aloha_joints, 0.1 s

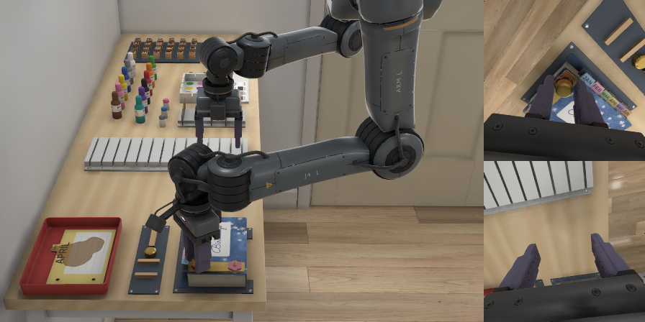R joints -11 11 -37 114 15 -99 -67, 296 -85 123, 0 0 -100, -100 0 0, 75. L joints -14 -4 14 104 -50 -90 -113, 322 258 63, 0 0 -100, 53 -85 0, 31. Torso joints 678. Base. Camera 232 1183 872, 1 -84 -54, -100 -1 1
[-0.249, -0.066, 0.251, 1.822, -0.872, -1.567, -1.967, 0.33, -0.189, 0.193, -0.645, 1.993, 0.264, -1.726, -1.167, 0.80, 0.678, 0.000, 0.000, 0.000]

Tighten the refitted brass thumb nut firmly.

[-0.281, -0.058, 0.204, 1.847, -0.647, -1.559, -1.644, 0.33, -0.189, 0.193, -0.645, 1.993, 0.264, -1.726, -1.167, 0.80, 0.678, 0.000, 0.000, 0.000]
